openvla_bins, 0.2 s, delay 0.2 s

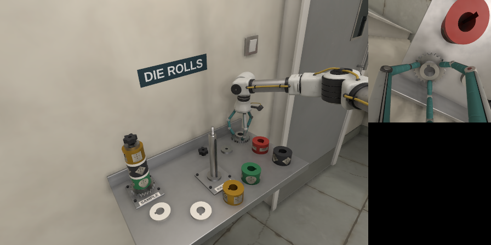R 296 62 1116, 7 85 52, -84 33 -44, 61, tips 0 -37 200, 32 19 200, -32 19 200. Base. Camera 1444, -10 -87 -48

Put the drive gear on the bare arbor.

128 128 128 128 128 128 51 128 136 126 119 122 125 138 122 125 128 128 128
